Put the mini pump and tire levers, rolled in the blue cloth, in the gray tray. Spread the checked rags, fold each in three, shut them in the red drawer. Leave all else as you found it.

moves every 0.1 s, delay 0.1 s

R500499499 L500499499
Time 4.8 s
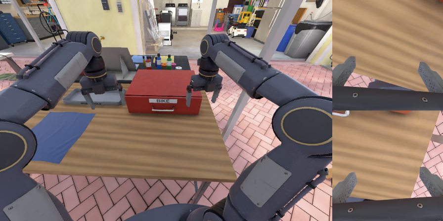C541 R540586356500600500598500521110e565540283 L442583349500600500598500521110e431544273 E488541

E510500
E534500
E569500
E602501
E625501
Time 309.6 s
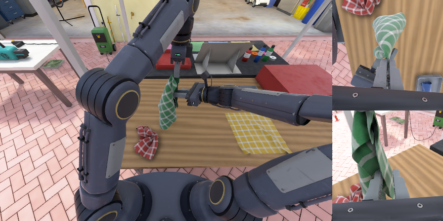C552 R513605357420537547550500586017e587541269 L513578354499600500512501599002e474544291 E500552

R501515503
R501515503
R501515503
R500515503
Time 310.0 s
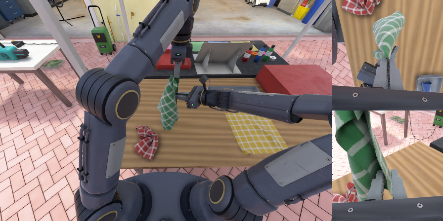C552 R513611359420537547550500586012e589544274 L513578354499600500512501599002e474544291 E500552

R500515502
R501516502
R501515502
R501516502
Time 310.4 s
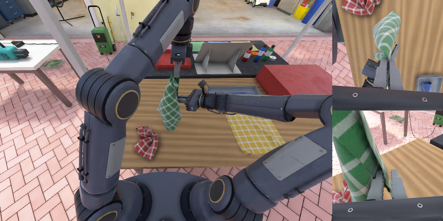C552 R514618360420537547550500586012e592547280 L513578354499600500512501599002e474544291 E500552

R501515502
R501515502
R501514503
R502515502
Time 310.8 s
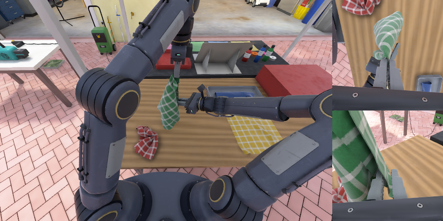C552 R515624361420537547550500586012e595551285 L513578354499600500512501599002e474544291 E500552

R502515502
R501512501
R500508501
R500503500
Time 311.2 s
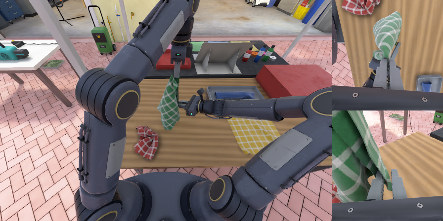C552 R515630362420537547550500586012e597555289 L513578354499600500512501599002e474544291 E500552

hold
hold
hold
hold
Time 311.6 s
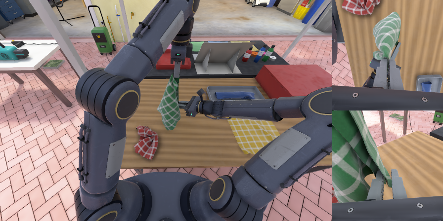C552 R516631363420537547550500586012e597556289 L513578354499600499512501599002e474544291 E500552

hold
hold
hold
hold
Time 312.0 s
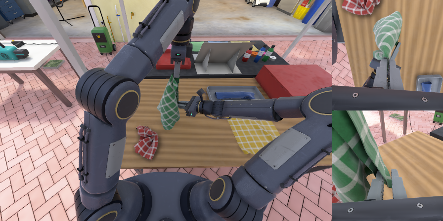C552 R516631363420537547550500586012e597556289 L513578354499600499512501599002e474544291 E500552

hold
R498500500
R497501501
R496501501
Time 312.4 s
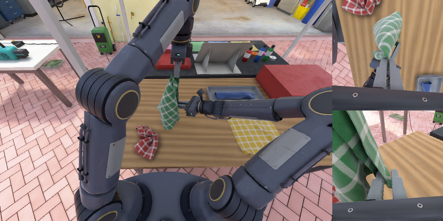C552 R516631363420537547550500586012e597556290 L513578354499600499512501599002e474544291 E500552

R496501501
hold
hold
hold
